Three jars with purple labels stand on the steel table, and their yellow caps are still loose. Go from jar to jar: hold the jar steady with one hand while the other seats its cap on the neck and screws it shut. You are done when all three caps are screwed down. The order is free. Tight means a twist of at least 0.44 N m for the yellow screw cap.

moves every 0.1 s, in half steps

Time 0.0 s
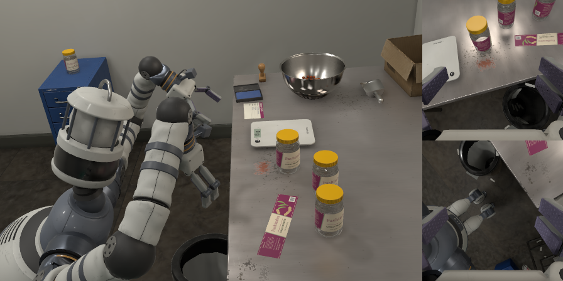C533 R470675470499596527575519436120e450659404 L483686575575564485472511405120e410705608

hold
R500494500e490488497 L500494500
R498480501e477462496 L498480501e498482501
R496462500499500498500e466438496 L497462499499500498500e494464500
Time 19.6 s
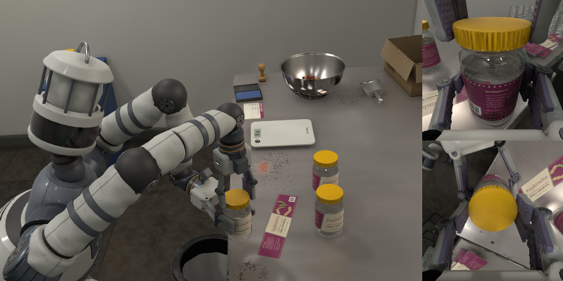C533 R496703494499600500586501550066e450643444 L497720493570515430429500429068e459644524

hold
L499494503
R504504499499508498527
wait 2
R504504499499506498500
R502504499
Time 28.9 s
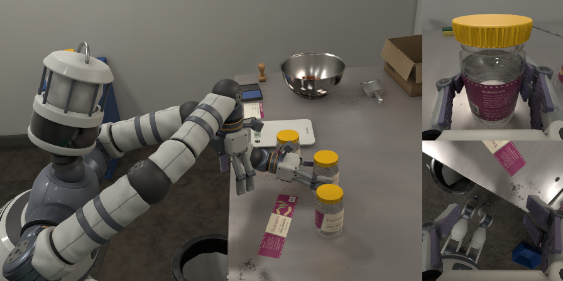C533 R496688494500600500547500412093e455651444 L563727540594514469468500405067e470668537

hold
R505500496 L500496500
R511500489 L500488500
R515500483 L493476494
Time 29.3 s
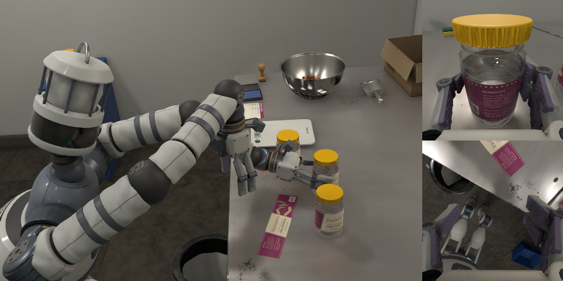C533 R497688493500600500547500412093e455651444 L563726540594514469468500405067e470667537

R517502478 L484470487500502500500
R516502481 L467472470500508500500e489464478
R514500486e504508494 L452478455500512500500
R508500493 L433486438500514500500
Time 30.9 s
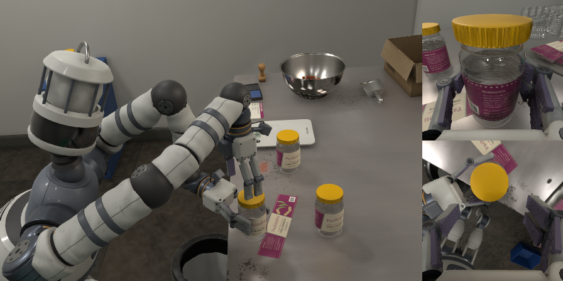C533 R500689489500600500547500412093e456652443 L505720491575514435434500425067e459644523

L463498467498510501500
L482500481500506500500
hold
hold
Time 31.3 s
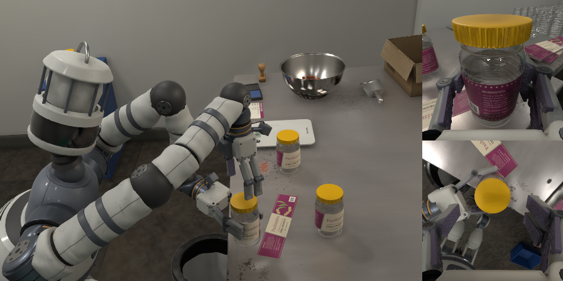C533 R500689489500600500547500412093e456652443 L502720487572514432431500427067e459644521

hold
R500510500
R502520499
R501538497
R503548497500500500493
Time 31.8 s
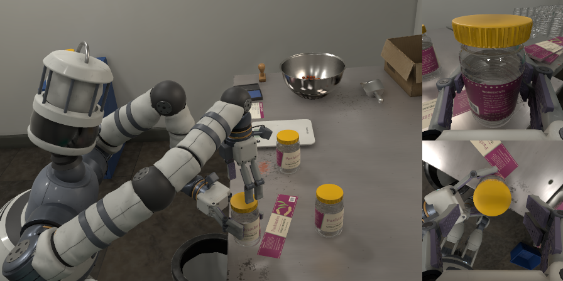C533 R501693489500600500547500412093e457653440 L502720487572514432432500427067e459644521

R503550497
R502546499502500499491
R500536500
R500524500500500500469
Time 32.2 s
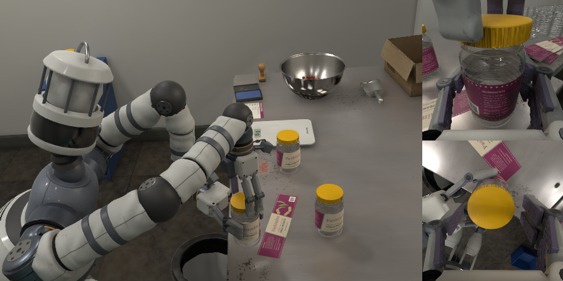C533 R501702489500600500547500412084e460657436 L502720487572514432432500427067e459644521

hold
hold
R501502497
R501502497500506500500
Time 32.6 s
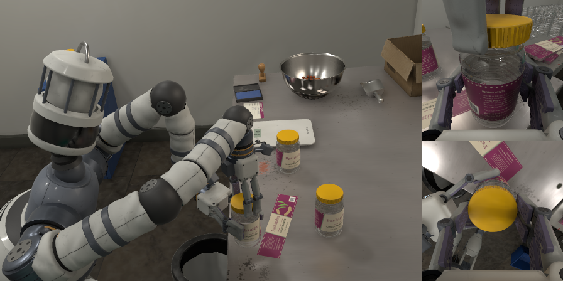C533 R501703489500600500547500412066e460657436 L502720487572514432431500427067e459644521

R501504497500528500491
R501504497499556498500
R501504497497586499500e499502498
R502504499498608501500
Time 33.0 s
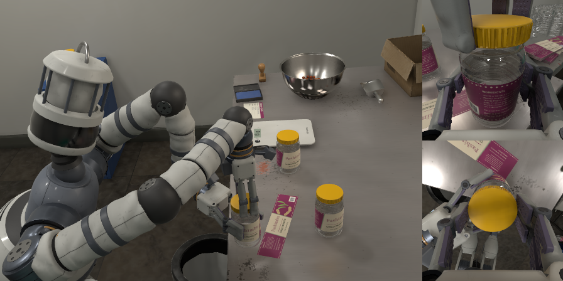C533 R501703489500600501516500401066e460656436 L502720487572514432431501427067e459644521

R502506499498620501500
R501504497498624501500
R499504498500622500500
R501504497500622500500e497492499
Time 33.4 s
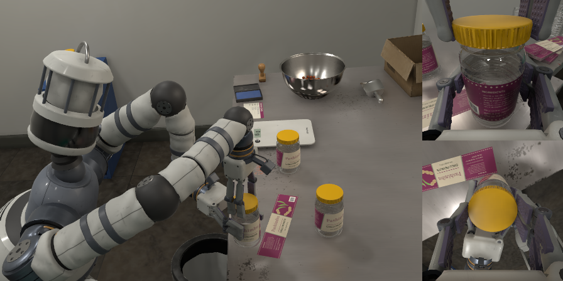C533 R501703489500600501438500421066e459654436 L502720487572514432431500427067e459644521

R502504499498624501500
R502504499498622501500
R502504499498624501500
R499504498498624501500e494492502
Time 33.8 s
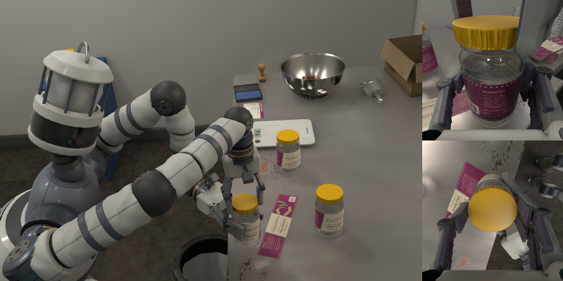C533 R501703489500600500400500493066e458652437 L502720487572515432431500427067e459644521

R501504497498622501500
R502504499500622500500
R502504499500622500500
R500504500500624500500e493488505
